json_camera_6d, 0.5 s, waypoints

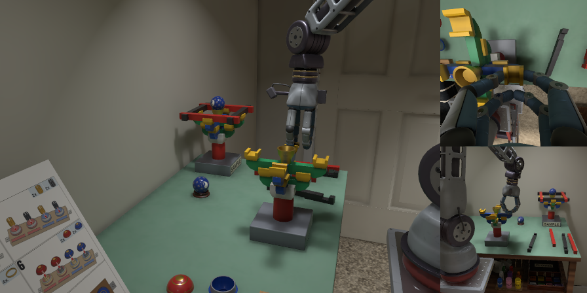R 196 -6 881, -3 98 20, 36 -18 92, 26, tips 18 -20 146, 18 22 146, -18 6 141, -18 -6 141. Base. Camera 1263, -2 -95 -32
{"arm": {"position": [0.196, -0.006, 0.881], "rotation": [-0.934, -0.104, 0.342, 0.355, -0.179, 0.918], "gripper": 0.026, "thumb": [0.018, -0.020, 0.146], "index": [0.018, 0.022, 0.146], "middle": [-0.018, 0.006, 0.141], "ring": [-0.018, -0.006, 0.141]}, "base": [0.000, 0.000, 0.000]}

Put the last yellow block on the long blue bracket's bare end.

{"arm": {"position": [0.195, -0.006, 0.882], "rotation": [-0.929, -0.109, 0.355, 0.369, -0.180, 0.912], "gripper": 0.030, "thumb": [0.018, -0.023, 0.147], "index": [0.018, 0.023, 0.147], "middle": [-0.018, 0.007, 0.141], "ring": [-0.018, -0.008, 0.141]}, "base": [0.000, 0.000, 0.000]}
